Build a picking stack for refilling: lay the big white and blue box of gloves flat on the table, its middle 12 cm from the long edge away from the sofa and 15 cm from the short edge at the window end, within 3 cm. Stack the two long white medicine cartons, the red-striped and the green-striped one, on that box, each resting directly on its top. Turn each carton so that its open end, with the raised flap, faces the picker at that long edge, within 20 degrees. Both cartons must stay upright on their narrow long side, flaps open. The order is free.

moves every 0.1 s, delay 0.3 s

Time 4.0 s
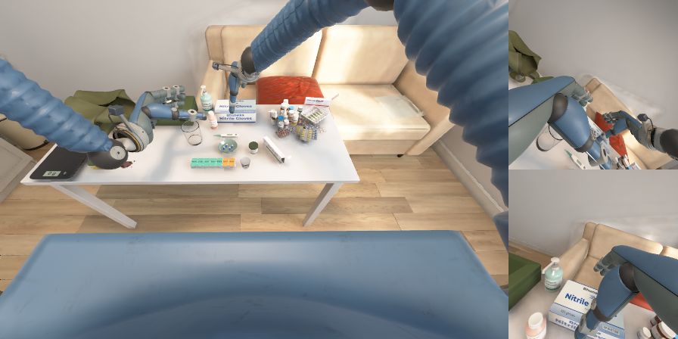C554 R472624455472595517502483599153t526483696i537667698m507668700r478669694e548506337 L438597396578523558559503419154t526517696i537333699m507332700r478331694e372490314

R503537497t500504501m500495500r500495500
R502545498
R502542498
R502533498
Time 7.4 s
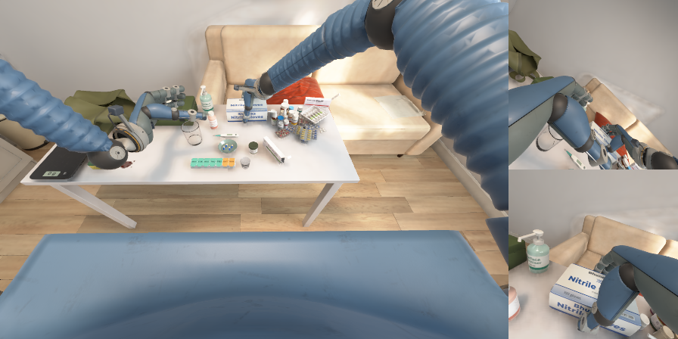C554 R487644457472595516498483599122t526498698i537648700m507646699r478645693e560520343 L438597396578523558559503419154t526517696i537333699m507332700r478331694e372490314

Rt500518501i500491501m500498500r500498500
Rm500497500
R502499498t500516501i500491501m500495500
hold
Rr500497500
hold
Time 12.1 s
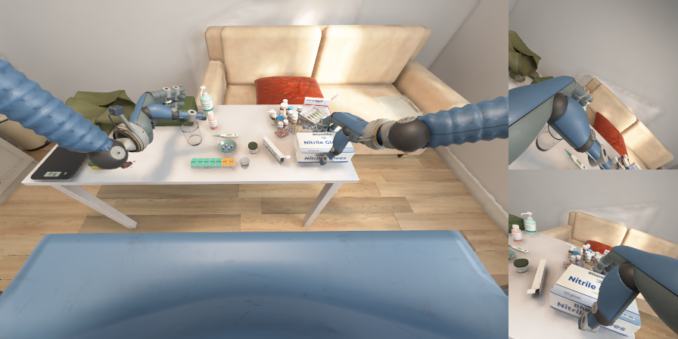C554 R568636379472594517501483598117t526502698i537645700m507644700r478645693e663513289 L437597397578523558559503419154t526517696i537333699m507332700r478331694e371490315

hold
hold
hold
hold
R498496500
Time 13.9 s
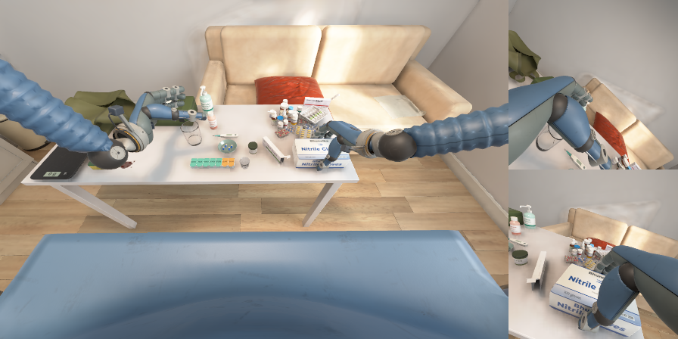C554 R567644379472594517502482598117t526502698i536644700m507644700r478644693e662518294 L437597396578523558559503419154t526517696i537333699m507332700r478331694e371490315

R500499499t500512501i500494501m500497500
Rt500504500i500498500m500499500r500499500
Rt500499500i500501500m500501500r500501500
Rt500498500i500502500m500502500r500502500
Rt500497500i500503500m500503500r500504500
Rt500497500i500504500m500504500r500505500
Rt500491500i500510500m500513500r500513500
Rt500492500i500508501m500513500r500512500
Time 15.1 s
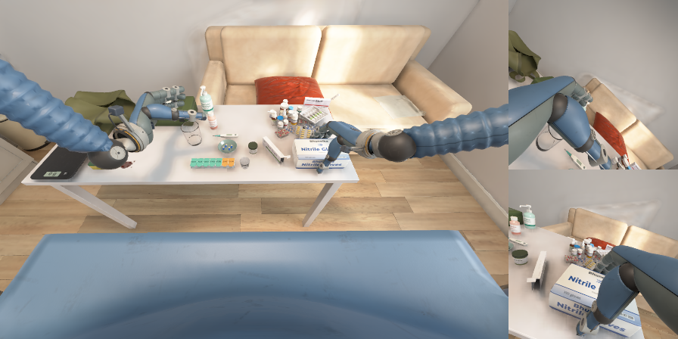C554 R567644379472594517502482598143t526489698i536657700m507660700r478660694e662518294 L437597397578523558559503419154t526517696i537333699m507332700r478331694e371490315

R500478499
R499466499
R499458499500500500500
R499459500
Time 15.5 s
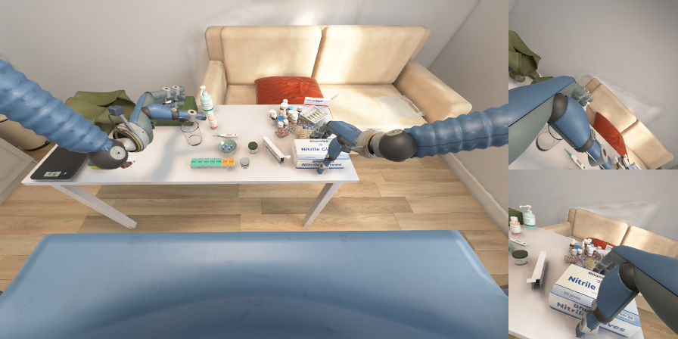C554 R567642379472594518502482598145t526489698i537660700m507661700r478662694e662516292 L437597397578523558559503419154t526517696i537333699m507332700r478331694e371490315

R499467499
R500480500
R500490500
hold
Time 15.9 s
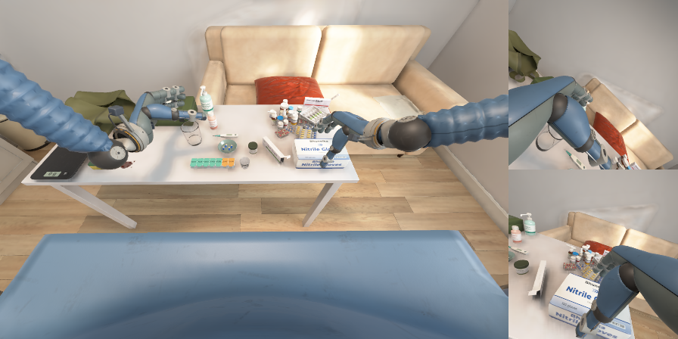C554 R567629379472594518502482598145t526489698i537660700m507661700r478662694e662506288 L437597397578523558559503419154t526517696i537333699m507332700r478331694e371490315

hold
R497491499500503500500t500505500i500496500m500496500r500496500e494495506
R492484500499507499500t500513500i500489500m500488500r500488500e487486512
R482479501498513499500i500489500m500488500r500488500e472477526
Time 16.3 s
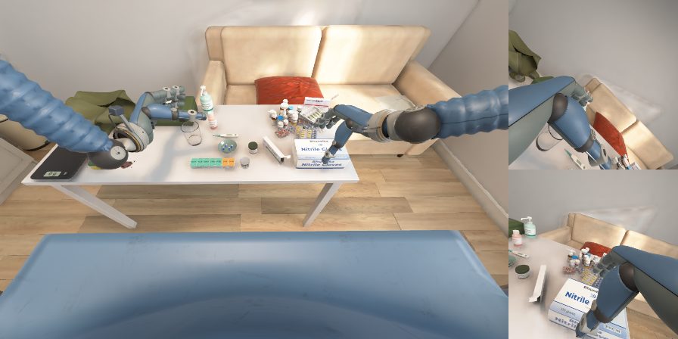C554 R567626379472594517502482598145t526489698i537660700m507661700r478662694e661504287 L437597397578523558559503419154t526517696i537333699m507332700r478331694e371490315

R473480503498517498500t500511500i501490500m500488500r500488500
R464485504498520498500t500512500i501489500m500488500r500488500
R459489505498521497500t500512500i500489500m500488500r500488500
R456494504498522498500t500511500i500489500m500488500r500488500
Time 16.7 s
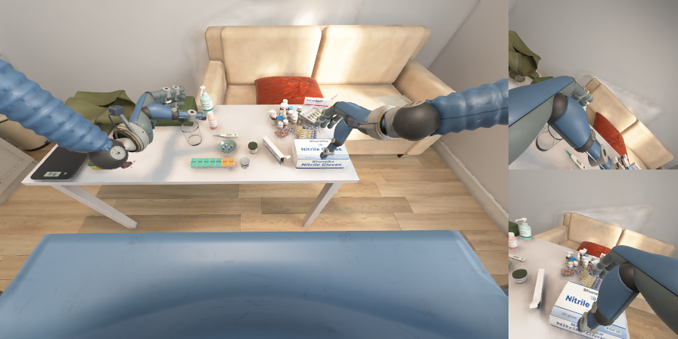C554 R564622380474595519512484598121t526502698i536648700m507649700r478650694e654498293 L437597397578523558559503419154t526517696i537333699m507332700r478331694e371490315

R455496505498522498500t500510500i500489500m500488500r500488500
R455499504499522499500t500509500i500489500m500488500r500488500
R455501504499522499500t500509500i500488500m500488500r500488500e419501548
R455504504500521499500t500509500i500488500m500488500r500488500e421508543
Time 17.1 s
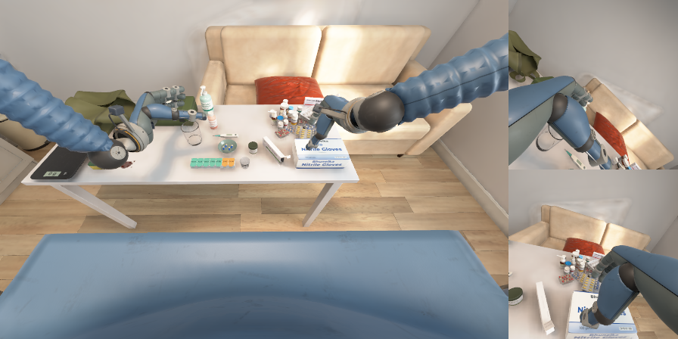C554 R552618381481596522537486592092t526516698i537634700m507633700r478634694e630490312 L437597397578523558559503420154t526517696i537333699m507332700r478331694e371490315

R456506505500521499500t500509500i500488500m500495500r500490500e423514539
R457510505501521500500t500509500i500494500m500495500r500495500
R458513504501522500500t500499500m500498500r500497500
R461519503502521501500t501504499i500496499m500495499r500499500
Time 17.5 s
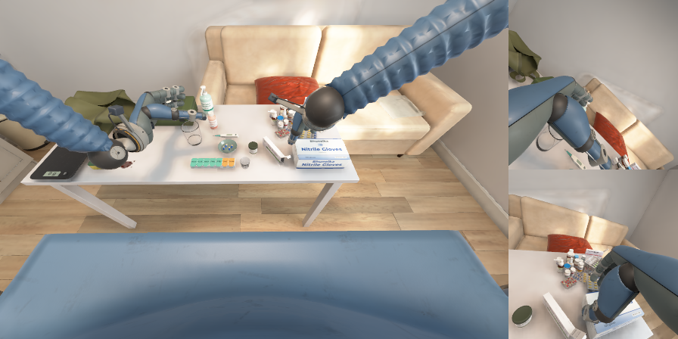C554 R538619384490596525560486579064t526528698i537618700m507617700r478618694e603490327 L437597396578523558559503420154t526517696i537333699m507332700r478331694e371490315

R466522503502519501500t500500499i500498500m500499500
R475524502502515501500t500506499i500496499m500499499
R485523501502511501500t500502500i500501500m500500501
R494516500t500502500i500499500m500499500
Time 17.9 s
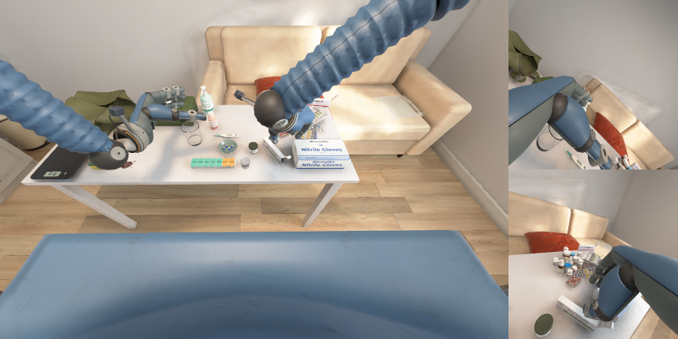C554 R524625385497596528579485559054t527533698i537612700m507613699r478614694e579499336 L438598396578523558559503420154t526517696i537333699m507332700r478331694e372490315

R498508499t500506500i500497500m500497500
Rt500500501i500501500m500499500
Rt500500501m500501500
R501498499500500500500
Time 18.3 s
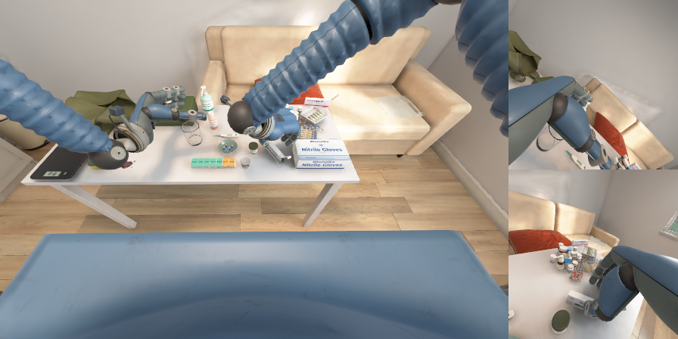C554 R519632386501595530586484548050t527536697i537611700m507613700r478614694e570506339 L438598396578523558559503419154t526517696i537333699m507332700r478331694e372490315

Rm500501500
hold
R501500499t500505500i500497500m500496500r500496500
R501507500t500506500i500496500m500495500r500495500
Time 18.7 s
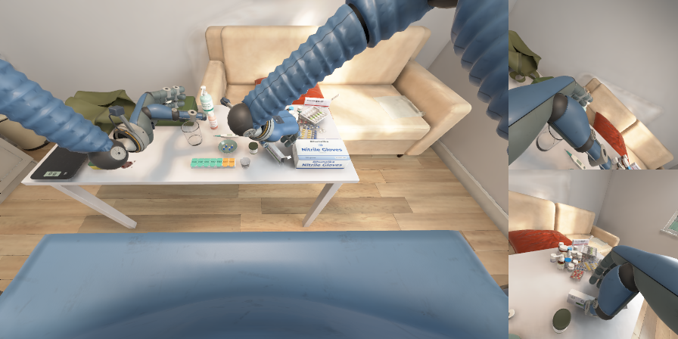C554 R519632386501595530586484548049t526537698i537612699m507613699r478614694e570505339 L438597396578523558559503419154t526517696i537333699m507332700r478331694e372490315

R502516500500499501500i500496500m500495500r500495500
R502525500i500499500m500499500
R502531499t500506499i500497500m500499500
R501528499t500502499i500499500e494525507
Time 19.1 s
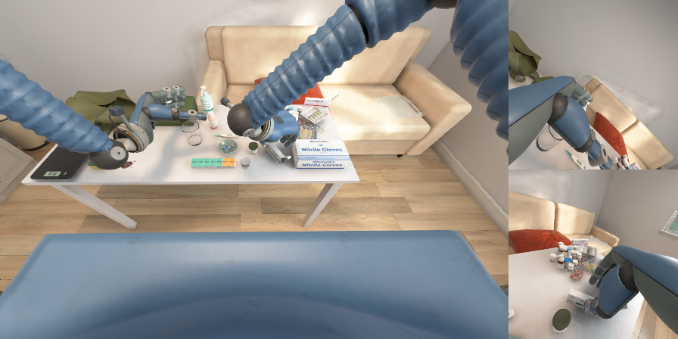C554 R519634386501595530586484548041t527542698i537609699m507609699r478609694e570507340 L438597396578523558559503419154t526517696i537333699m507332700r478331694e372490315

R501522499t500499500i500499500m500499500e495523506
R501512499
R501505499
hold
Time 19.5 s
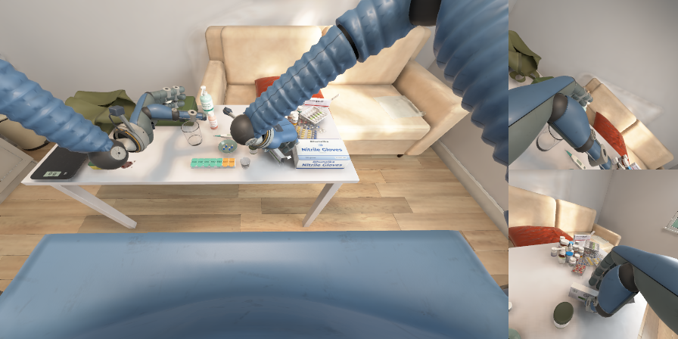C554 R519644386500595530586485549035t527546697i537607699m507607699r478608694e568514342 L438597396578523558559503419154t526517696i537333699m507332700r478331694e372490314

hold
hold
hold
hold
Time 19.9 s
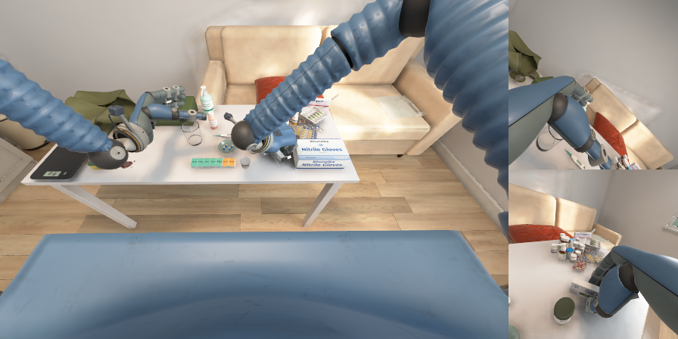C554 R519646387500595530586485549037t527544698i537607699m507607699r478608694e568515342 L438597396578523558559503419154t526517696i537333699m507332700r478331694e372490314

R502499499
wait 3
R501498499t500504500i500497500m500496500r500496500
Ri500496500m500495500r500495500
Rt500504500i500496500m500495500r500495500
Rt500504500i500496500m500495500r500495500
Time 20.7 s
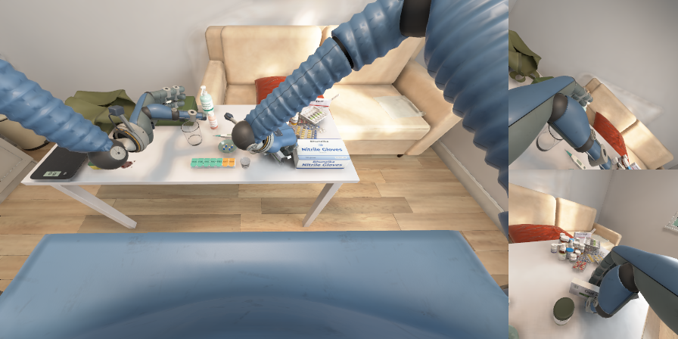C554 R520646386500595530586485549037t527544698i537607699m507607699r478608694e568515342 L438597396578523558559503419154t526517696i537333699m507332700r478331694e372490314

Rt500504500i500496500m500495500r500495500
Rt500504500i500496500m500495500r500495500
Rt500504500i500496500m500495500r500495500
Rt499504500i500496500m500495500r500495500
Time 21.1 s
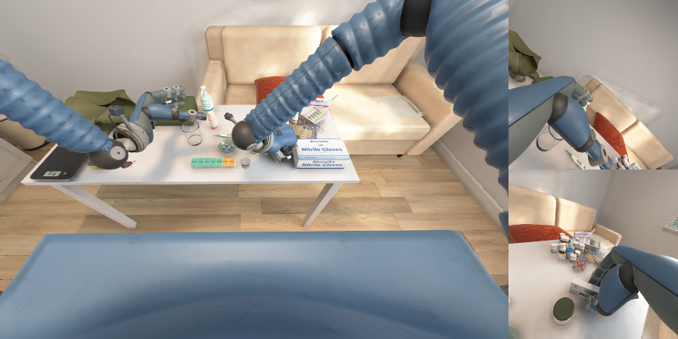C554 R520646386500595530586485549025t527549698i537601700m507600700r478600694e568515342 L438597396578523558559503419154t526517696i537333699m507332700r478331694e372490315

Rt499499500i500495500m500499500r500495500
R501499499t500501500i500499500m500499500r500496500
Rt500505498i500499499m500499499r500499500
hold
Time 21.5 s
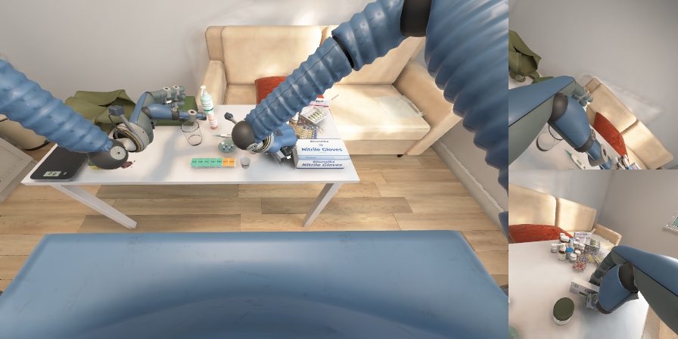C554 R520646387500595530586485549017t527552698i537597700m507595700r478594694e568515342 L438597396578523558559503419154t526517696i537333699m507332700r478331694e372490315

Rt500506498i500498499m500498499r500499500
Rt500505499r500499500
hold
hold
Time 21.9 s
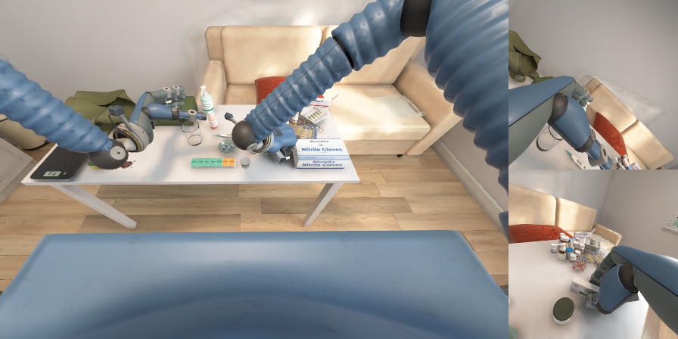C554 R520646386500595530586485549016t527553698i537597699m507595699r478593694e568515342 L438597396578523558559503419154t526517696i537333699m507332700r478331694e372490315

R501490499
R501480499
R501465499500501500500
R504455499500503500500
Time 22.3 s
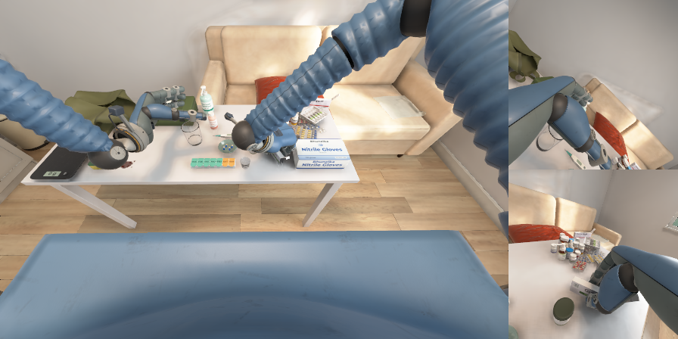C554 R520646386500595530586485549016t527553698i537597699m507594699r478592694e569515342 L438597396578523558559503419154t526517696i537333699m507332700r478331694e372490314

R513449497500507500500
R525449495499511500500
R539456493499516500500
R549465491499519500500e532485492
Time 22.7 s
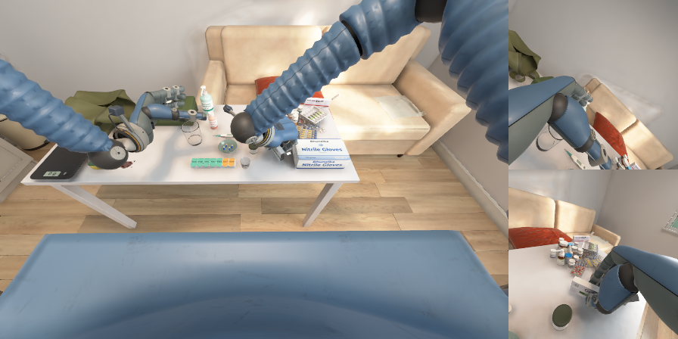C554 R520635386500595530587485547016t527553698i537597699m507594699r478592694e572506339 L438597396578523558559503419154t526517696i537333699m507332700r478331694e372490314

R555477490499521499500e532493494
R558486489499521499500e531500496
R556495490500521499500
R552503490500520499500
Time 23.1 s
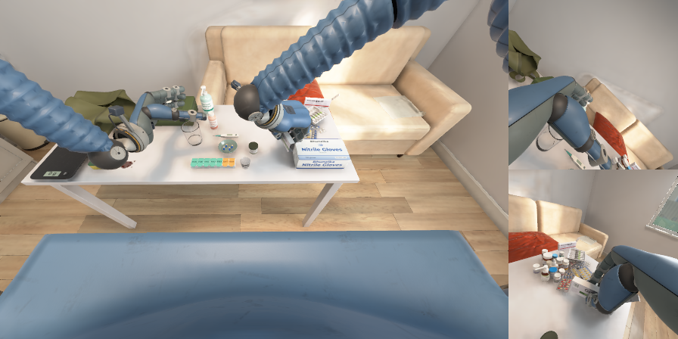C554 R533621384505596529594486531016t527553698i537597699m507594699r478592694e583498336 L438597396578523558559503419154t526517696i537333699m507332700r478331694e372490315

R540509492500517498500
R527513494500512498500
R514510496500507498500
R507506498500504499500m500499500r500498499
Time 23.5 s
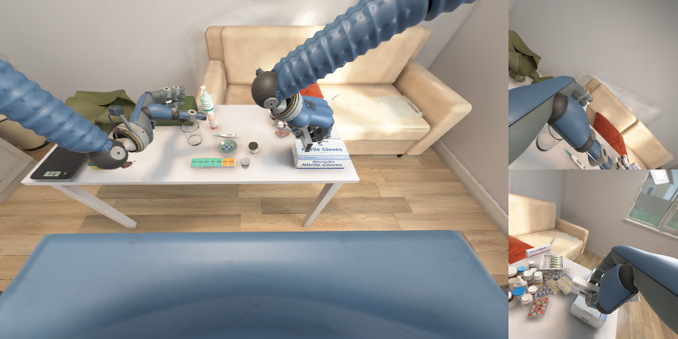C554 R552619381511596527599486508016t527553698i537597699m507594699r478592694e592498334 L438597396578523558559503419154t526517696i537333699m507332700r478331694e371490315

hold
hold
hold
R501501499500497500500
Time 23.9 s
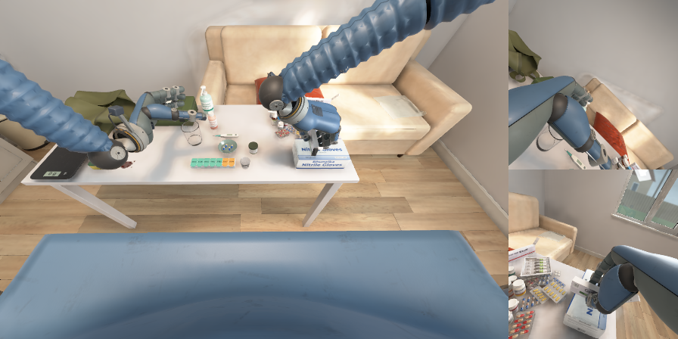C554 R557623380515595526599485499016t527553698i537597699m507594699r478592694e592501335 L438597396578523558559503419154t526517696i537333699m507332700r478331694e371490314

R501504499500494500500
R502511499501492500500
R502516499501494500500
R502518499
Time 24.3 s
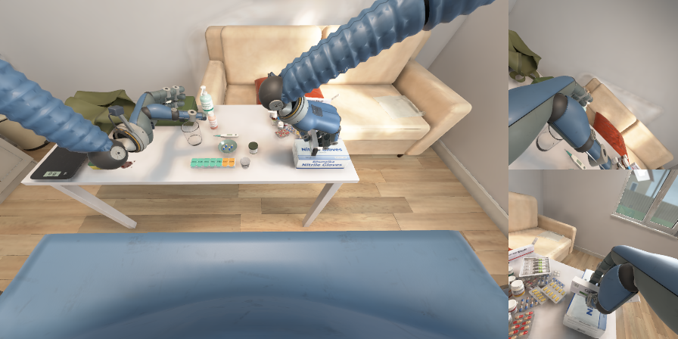C554 R557623380515595526599485500016t527553698i537597699m507594700r478591693e593501335 L438597396578523558559503419154t526517696i537333699m507332700r478331694e371490314

R501514498500499500500
R500508499
hold
hold
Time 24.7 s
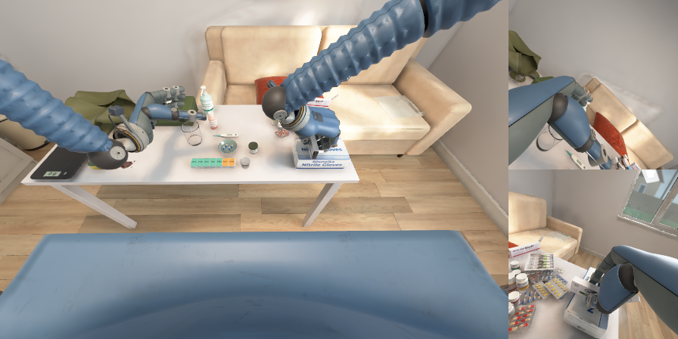C554 R557629380513595528599484507016t527553698i537597699m507594700r478591693e592503337 L438597396578523558559503419154t526517696i537333699m507332700r478331694e371490315

hold
hold
R501499499
Rt499502500i500498500r501500500
Rt500499500i500499500m500499500r500499500
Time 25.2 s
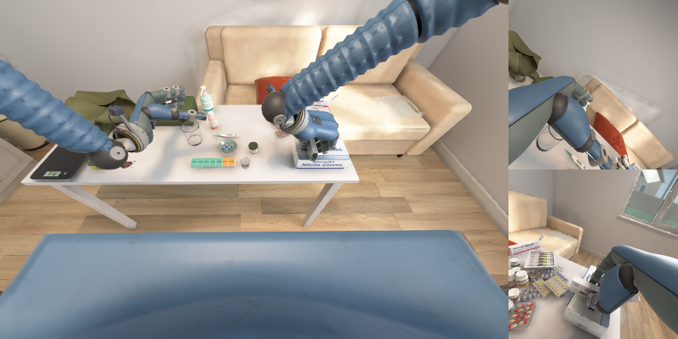C554 R557630380513595528599484507016t527553698i537597699m507594700r478591693e592504337 L438597396578523558559503419154t526517696i537333699m507332700r478331694e371490315

Rt500499500i500501500m500502500r500502500
Rt500497500i500503500m500503500r500503500
Rt500497500i500505500m500505500r500505500
Rt500492500i500508500m500510500r500512500
Rt500490500i500510500m500513500r500516500
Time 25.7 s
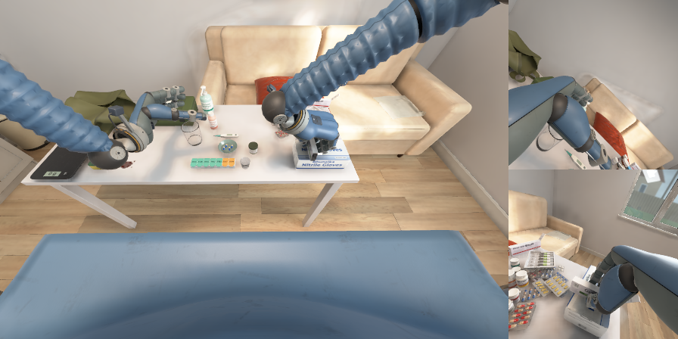C554 R557630380513595527599484507020t527551698i537598700m507596700r478593694e592504337 L438597396578523558559503419154t526517696i537333699m507332700r478331694e371490315

Ri500507500
hold
Rm500501500
Rt500499500
